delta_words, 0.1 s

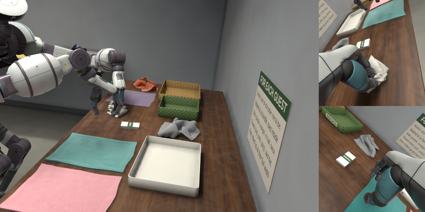R -192 471 1210, 0 100 -1, 98 0 18, 49, tips 21 23 153, 30 93 154, 6 93 154. L -190 550 1567, -4 100 8, -43 -9 90, 0, tips 24 -44 154, 30 -65 156, 7 -64 155. Base. Camera 1402, 3 33 94, 100 -9 0

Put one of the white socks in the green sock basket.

R right 0 close 1t500500500i500500500m500500500 L left 4 down 2 near 2t502465485i498524489m500510494 B500500500
